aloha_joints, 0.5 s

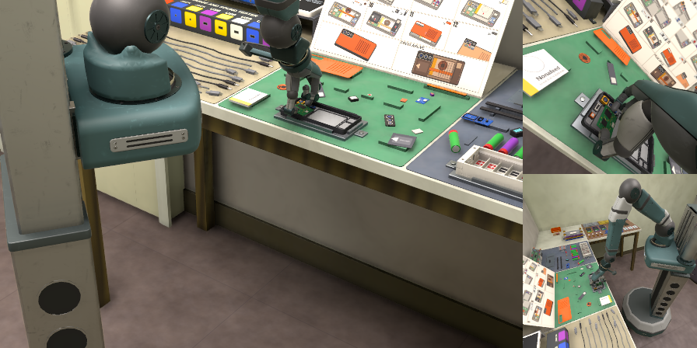R joints -35 45 124 -22 -1, 437 280 15, -5 -5 -100, 81 58 -7, 24, tips 16 20 107, 17 73 108, 7 45 64. Torso joints 694. Base. Camera -100 -1131 767, 26 82 -51, 95 -30 0
[-0.607, 0.778, 2.165, -0.376, -0.016, 0.25, 0.016, 0.020, 0.107, 0.017, 0.073, 0.108, 0.007, 0.045, 0.064, 0.694, 0.000, 0.000, 0.000]

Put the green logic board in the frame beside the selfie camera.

[-0.608, 0.779, 2.166, -0.377, -0.016, 0.28, 0.015, 0.017, 0.107, 0.017, 0.076, 0.108, 0.007, 0.045, 0.064, 0.694, 0.000, 0.000, 0.000]
